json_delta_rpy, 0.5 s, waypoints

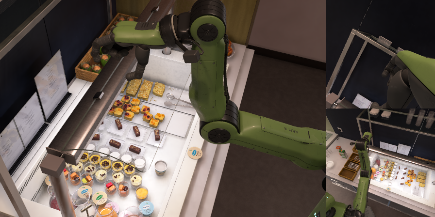R 646 -112 779, 44 10 -89, 90 -5 44, 39, tips 14 9 117, 15 84 118, 6 43 74, -10 40 66. Camera 469 440 1283, 8 -67 -73, -98 -17 5

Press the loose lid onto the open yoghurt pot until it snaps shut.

{"arm": {"position": {"x": -1.1, "y": -52.7, "z": -26.9}, "rotation": {"roll": 3.1, "pitch": -19.9, "yaw": -5.9}, "grip": 0.42, "thumb": {"thumb_x": 1.2, "thumb_y": -0.7, "thumb_z": -0.7}, "index": {"index_x": -0.2, "index_y": 0.7, "index_z": 0.0}, "middle": {"middle_x": -0.2, "middle_y": 0.1, "middle_z": 0.3}, "ring": {"ring_x": 0.0, "ring_y": 0.0, "ring_z": -0.3}}}
